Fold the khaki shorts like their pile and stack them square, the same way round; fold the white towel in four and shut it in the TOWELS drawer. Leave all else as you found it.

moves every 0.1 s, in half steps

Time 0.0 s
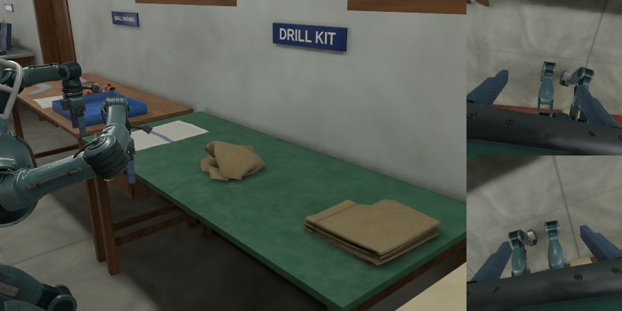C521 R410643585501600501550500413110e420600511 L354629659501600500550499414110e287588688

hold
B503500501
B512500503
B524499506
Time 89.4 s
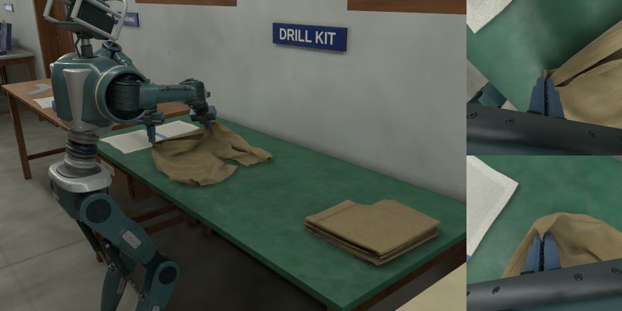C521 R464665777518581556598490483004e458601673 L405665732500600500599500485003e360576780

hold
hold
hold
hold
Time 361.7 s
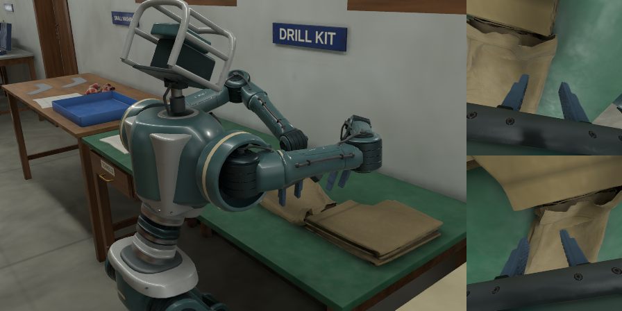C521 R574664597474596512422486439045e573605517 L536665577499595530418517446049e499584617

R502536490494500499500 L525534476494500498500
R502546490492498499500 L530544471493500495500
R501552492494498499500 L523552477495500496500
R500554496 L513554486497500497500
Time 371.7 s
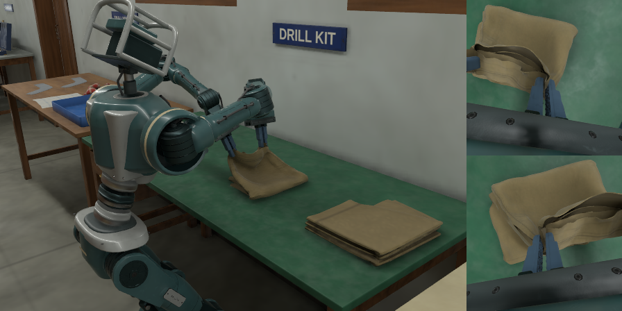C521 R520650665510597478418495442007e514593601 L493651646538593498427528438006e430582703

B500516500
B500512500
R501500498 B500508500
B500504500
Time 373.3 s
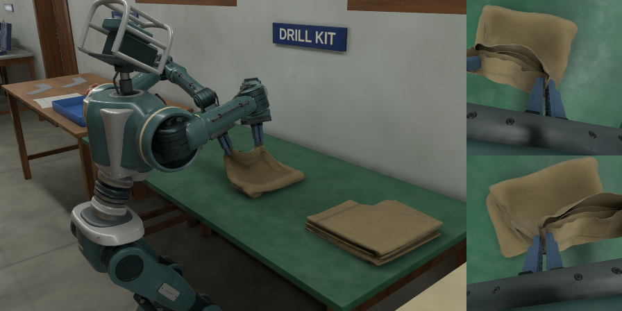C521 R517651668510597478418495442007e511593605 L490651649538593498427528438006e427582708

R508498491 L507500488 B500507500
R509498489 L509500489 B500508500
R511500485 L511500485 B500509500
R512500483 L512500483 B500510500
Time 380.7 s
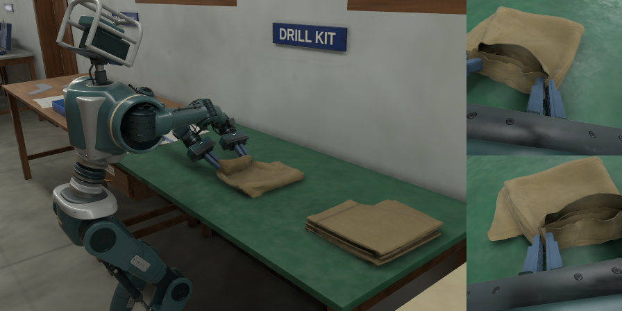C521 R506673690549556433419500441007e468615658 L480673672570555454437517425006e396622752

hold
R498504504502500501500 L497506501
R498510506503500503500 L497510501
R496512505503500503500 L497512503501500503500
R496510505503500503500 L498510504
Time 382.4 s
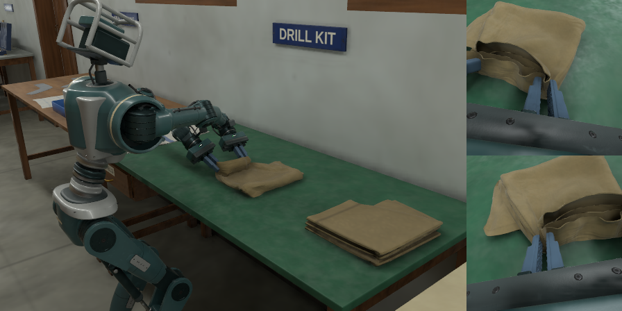C521 R506676691547559434419499441013e467617658 L479676672569556454436517425016e396623752

hold
hold
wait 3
R497502507504500502504 L494502508503500503504
R492502514506500502507 L487502514507500505507
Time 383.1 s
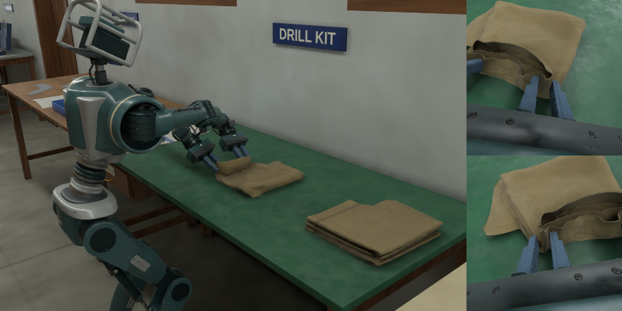C521 R506676692547560435419500441023e467617659 L479676673569557455436517425021e396622752

R488500517508500506500 L484500517510500507500
R488496519513500510503 L484496517511500509503
R490494519515500511500 L484494517511502509500
R487494521515500511503 L484494517511502509500
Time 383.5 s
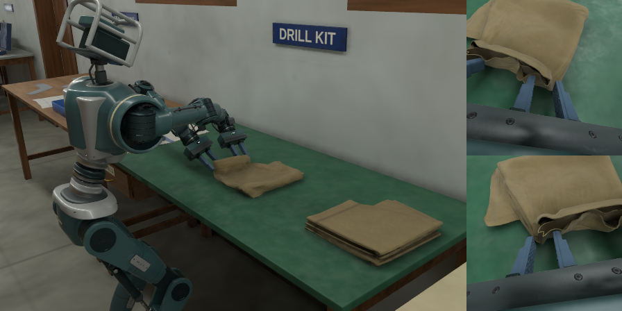C521 R503675696543568440419500441029e468614658 L475675676565564459435519427030e396615754

R487494521513500510500 L484494517511502509500e510446498
R488494519513502510500 L484494517513502510504e510446498
R491492516513500510500 L487492514513500510500
R493488510514500508503 L491490511512500512500
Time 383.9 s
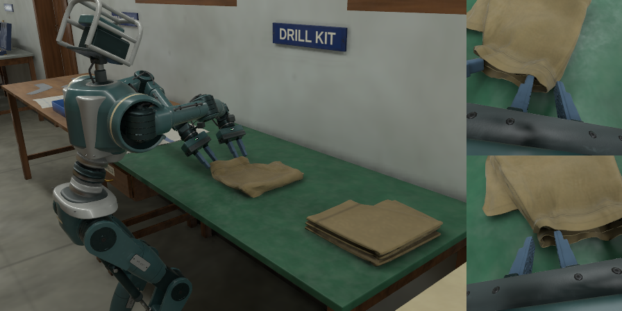C521 R500674700537577448419500441032e470611657 L472673680560572465433521429034e398604753

R495488507514500508500 L492488508512502512500
R495486507513500510500 L495486507514502513500
R495486507513500510500 L495486507514500513500e518444477
R495486507513500510500 L495486507513500510504e518446473
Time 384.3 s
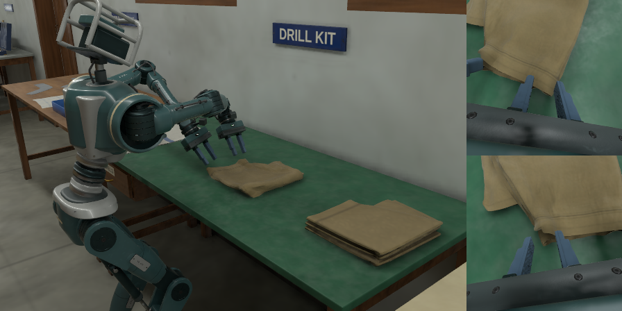C521 R499671702532584456419500441035e475606653 L471670682553580472430521431034e402592749

R498486506513500510500 L493488506513502510500e512450477
R495486507513500510503 L493484506514502513500e512456477
R495486507511502509500 L495486507514500513500e512462477
R495486507511502509500 L495486507512500512500e509466478
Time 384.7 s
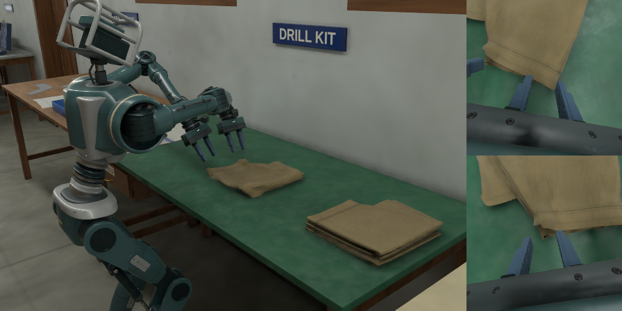C521 R498667703526590464419500442038e479603649 L469667683545587480428522434038e404583744

R496488505510500507500 L495488507511500509500e504472484
R498492504508500506500 L497492503508502506500e505482489
R499496502 L497496501
hold
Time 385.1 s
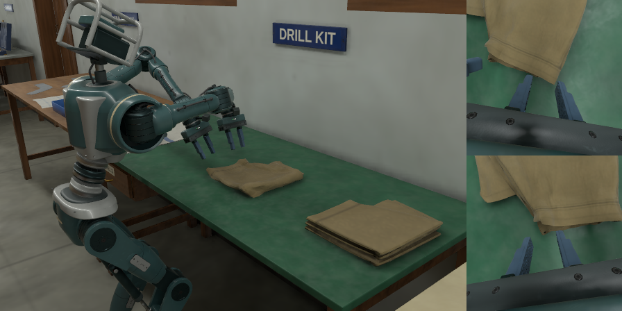C521 R498665704522593470419500442038e482601647 L468665684541590485426523436038e405579741

hold
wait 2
B498497500
B494491500
B490484500
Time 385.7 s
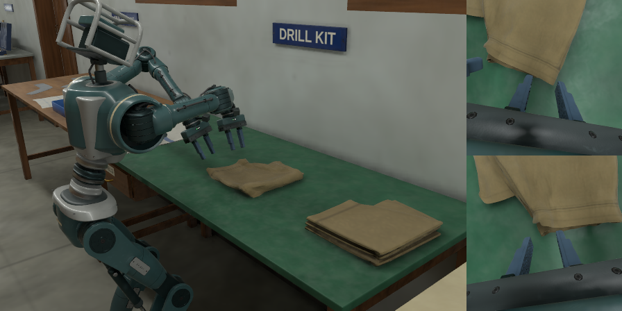C521 R498666702522593469419500442038e482601645 L468666682541590485426522436038e405579740

B486478500
B483474500
B480470500
B478467500
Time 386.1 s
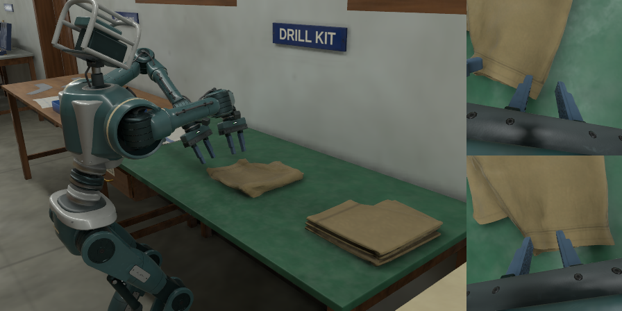C521 R498666689522593469419500442038e482601632 L469665669541590485426522436038e406579727

B477465499
B478466499
B479467500
B480469500
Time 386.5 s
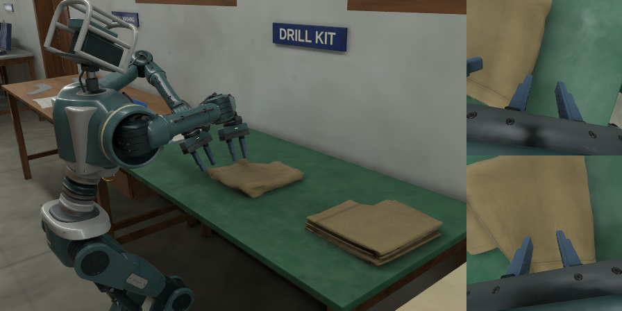C521 R500666671522593470419500442038e483601614 L470665651541590485426523436038e407579709

B482472500
B485477500
B488483500
B492489500
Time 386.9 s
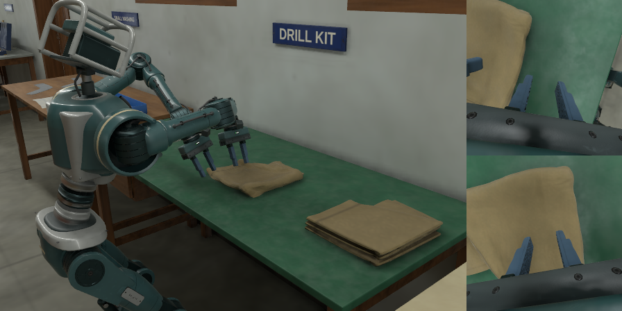C521 R500666658522593470419500442038e484601601 L471665638541590485426523436038e408579696

B497495500
L499500502499500502500
hold
hold
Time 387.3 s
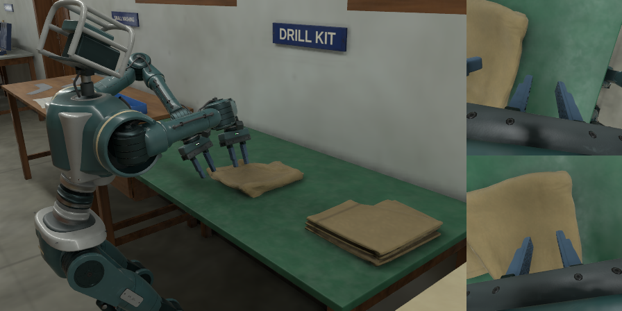C521 R500666657522593470419500442038e484601600 L471665637540590484426522436038e408579695

hold
hold
R510500502502494501503 L505500498501494503503
R523498503504486502500 L510498496499488506504
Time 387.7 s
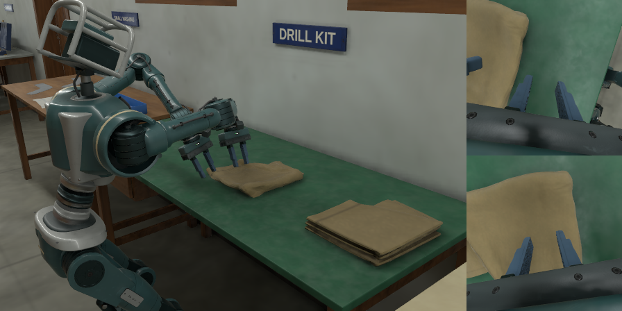C521 R501666657522593470420500441040e484601599 L471665637540591485427521435041e408578694

R535496504507476503500 L519498495500480511500
R543494505512470503500 L524498495502474512500
R547494507512468503500 L525496493501472513500
R547494507511468505504 L523496492501472513503
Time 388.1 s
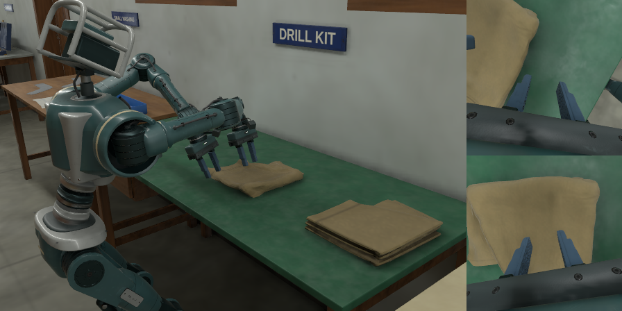C521 R510664658525595482433503425041e488600594 L476665636534594492438516423042e414579689

R546496509509468504500 L523496492501472513500
R547496507510470502500 L525496493501472513500
R545496506512470503500 L525498493501472513500e526502465
R545494506512468503503 L523496492501472513504e526502463
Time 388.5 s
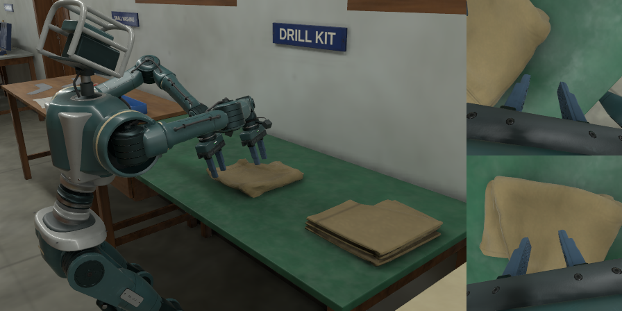C521 R519663659526596493450507414045e492600589 L480664635526597498453511413045e420579682

R547494507512468503500 L523496492501472513500e523504466
R544494508509468504500 L523496492500472511500
R542498505506468501500 L525498493501470509500
R538498503505468498503 L525498491500470504503
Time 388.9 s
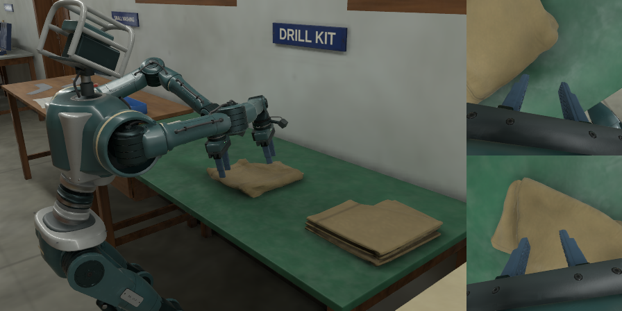C521 R530662661523597508475514404048e494602585 L486663633516599504475508404049e425581674

R533502499501468494500 L527502492498470499500
R529506497498470490500 L528504495499468493500
R528508497497470488500 L528506497499468491500
R528506497497468488504 L528504495499468491503
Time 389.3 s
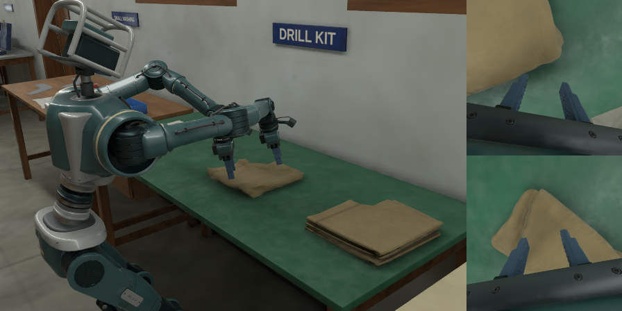C521 R536663661527595513499514401051e496603583 L492664632517598507498507400052e428583669

R528506497497468488500 L527504492499468493500e512502472
R528506497497470488500 L528504495499468491500
R528506497497470488500 L528504495499468491500
R528506497497468488503 L527504494498468490503e513522486
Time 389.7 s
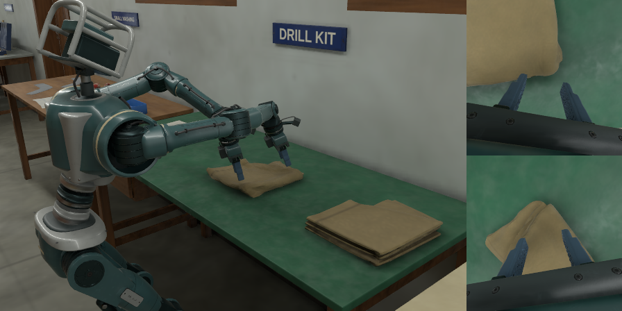C521 R542664660532593517524510403055e497604581 L499665630521597511523506403055e430584663

R528506497496468490500 L527504494499468493500e510532491
R527506498496470490500 L528504495499468493500e513532486
R527506498497470488500 L528504495499468491500e510524481
R527504498497470488500 L527504494499470491503e512524477
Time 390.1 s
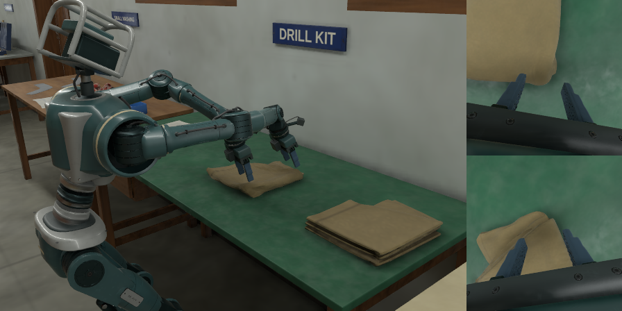C521 R548666659536591523546504411058e498605580 L505666630524596515546503411058e433590660

R520504498498474490500 L520504493499476493500e510522482
R516502498499482493503 L514502497498482495500e507516490
L507500499499490497500e504512495
R502500501500498500500
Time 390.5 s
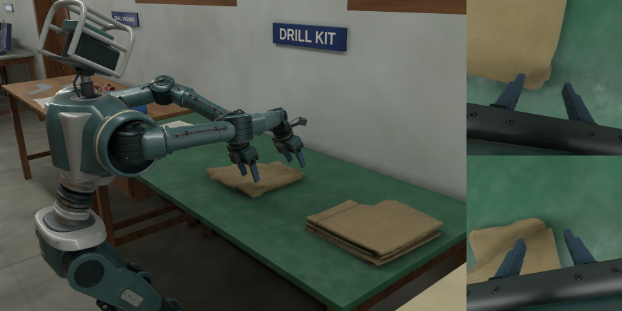C521 R552666659537589526558500419061e498606578 L508666629525595518558500419061e434594657

L500500500
hold
hold
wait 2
R500510500500500500497 L502510501500500500497
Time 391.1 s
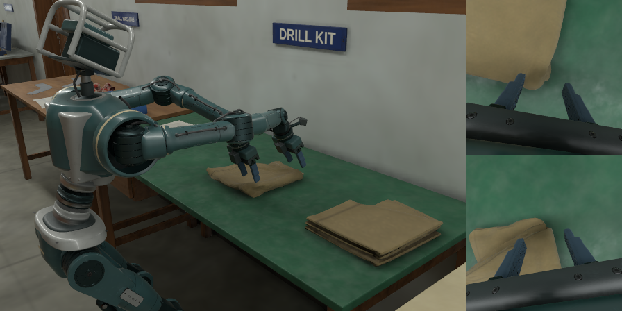C521 R552666659537589526558500419061e498606578 L508666629525595518559500419061e434594658

R501520503500500500494 L504520502500500500494
R503534503 L506532502
R503540503 L505538504e504536502
R504540502 L503542503
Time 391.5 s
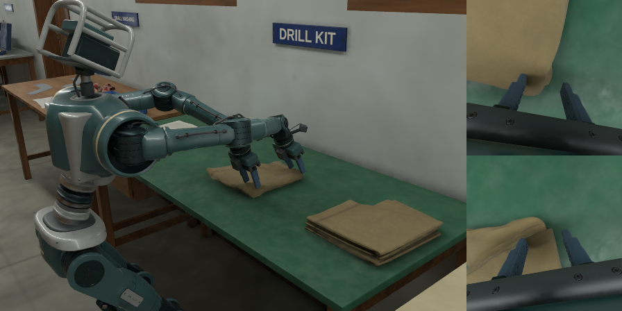C521 R553674660537589526558500419055e497610580 L509674630525595518559500419055e435599657

R501538503 L503542503
R499530502 L502534501
R500522500 L500524500
L500514500e501516503
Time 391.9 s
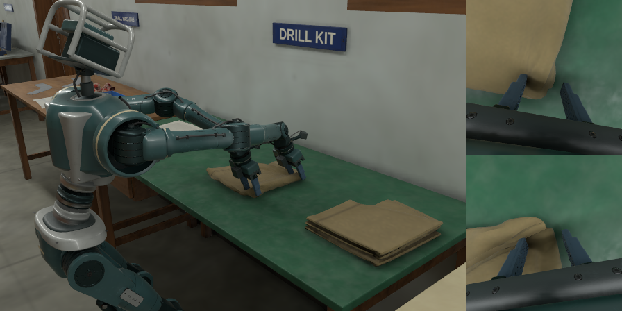C521 R553679660537589526558500419055e496614582 L509680630525595518558500419055e436605657

R500504500
hold
hold
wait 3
L502500501
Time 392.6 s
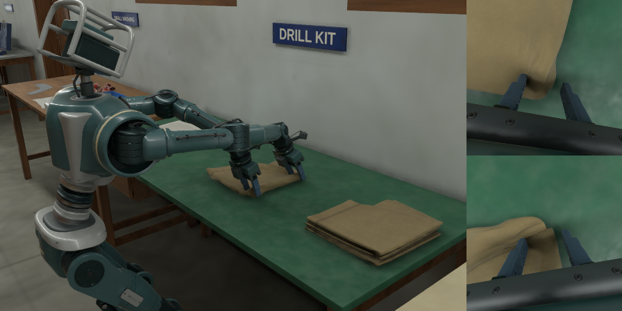C521 R553679660537589527558500419055e496614582 L509681630525595518558500419055e435606657

R500502500
hold
hold
R500506500507500505500 L500502500504500502500
R499508502512500507500 L498504499506500502500
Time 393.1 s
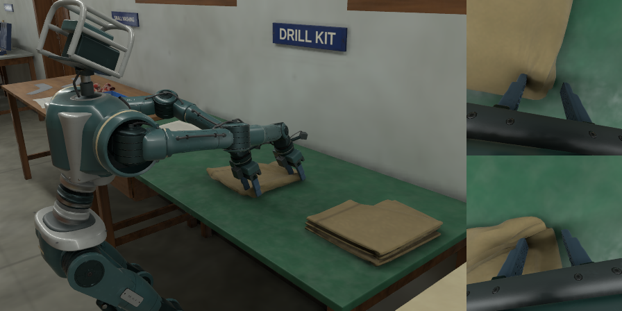C521 R553680660535589528558502419055e496615581 L509681630525595519559501419055e436606656

R500508500516498509500 L498506499506500501500
R499508502513498510500 L499506502506500501500
R500506500508500508500 Le502512494
L500502500502500501500
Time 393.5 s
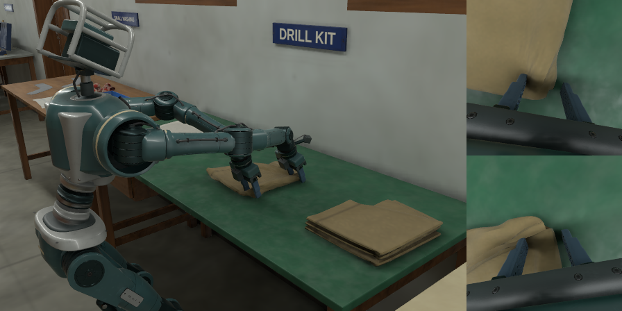C521 R553681660530588537558514420055e498616578 L509681630524594523558505419055e436607654

hold
hold
hold
R499504502 L500502500
R501504503 L502504501
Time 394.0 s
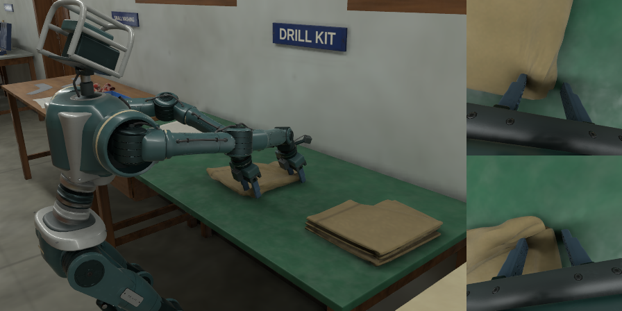C521 R553681660530588537558514420055e498616578 L509682630524594523559505419055e436608654

R501506503 L502506501
R499506502500500500493 L501508503500500500493
hold
R499504502498500499490 L501504503500500500492
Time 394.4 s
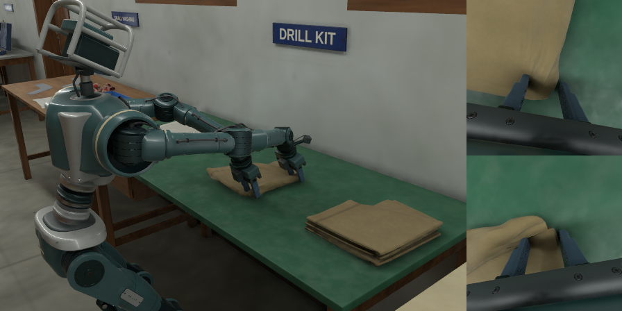C521 R552681661529588537558515420045e497617578 L509682630524594524559506419044e436608654

L499504502
R502506501498500499490 L499504502497500501490
R501506503498500499490 L500506504497500501490
R499508502498500499492 L501506503498500499493
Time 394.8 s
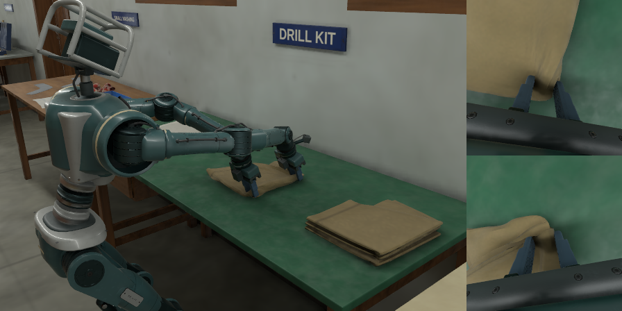C521 R552681662530588537558514420028e497617579 L509682631523594524559506419028e436608655

R499508502 L499506502
R503508499498500499493 L499508502500502500492
R500508500
R499508502499500502490 L499508502497500501492
